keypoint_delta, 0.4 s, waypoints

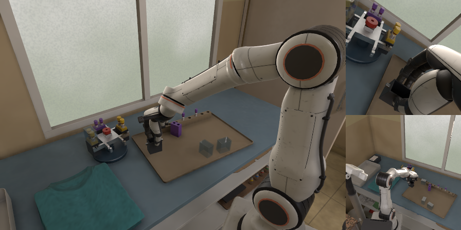R -73 589 767, -1 100 4, -45 -4 89, 30, tips 22 42 176, 34 94 177, 9 93 177, -14 60 80, -31 59 72. Base. Camera 709, 1 52 85, 100 -1 0

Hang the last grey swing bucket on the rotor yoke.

R408451501497500513500501480t502522494i499489497m499488496r499502499l500500500 B500500500
